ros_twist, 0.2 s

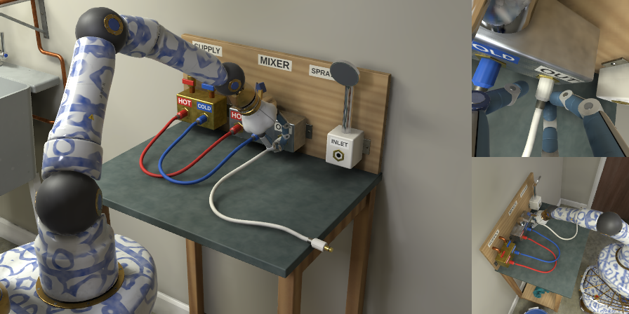R 692 11 67, 58 -17 -80, -11 -99 13, 21, tips 0 -39 146, 7 3 147, -8 4 147. Base. Camera -477 -827 763, 68 57 -46, 64 -77 -1

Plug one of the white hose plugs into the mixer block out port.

twist: {linear: {x: -0.043, y: -0.011, z: 0.053}, angular: {x: 0.00, y: 0.00, z: 0.00}}
gripper: {position: 0.018}
thumb: {thumb_x: 0.000, thumb_y: 0.000, thumb_z: 0.000}
index: {index_x: 0.005, index_y: 0.001, index_z: -0.001}
middle: {middle_x: 0.000, middle_y: 0.000, middle_z: 0.000}
cmd_vel: {linear: {x: 0.000, y: 0.000}, angular: {z: 0.00}}
